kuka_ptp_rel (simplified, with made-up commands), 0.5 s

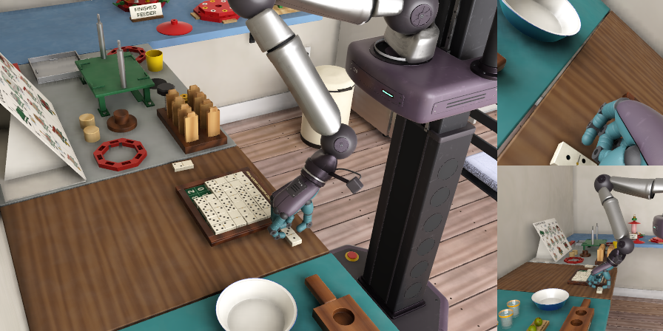R joints 14 83 30 124 18 -65 -36, 388 116 11, 0 0 -100, 100 4 0, 17, tips 17 25 107, 17 70 108, 7 44 74, -10 40 66, -21 39 60. Torso joints 812. Base. Camera 910 896 869, -38 -72 -58, -89 45 3

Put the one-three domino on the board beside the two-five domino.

PTP_REL {A1 -0.19, A2 0.53, A3 -0.24, A4 -0.51, A5 -0.26, A6 -0.01, A7 0.15}
GRIP(9.7)
SET_thumb({thumb_x 1.8, thumb_y 5.7, thumb_z -0.1})
SET_index({index_x 0.3, index_y -6.3, index_z 0.2})
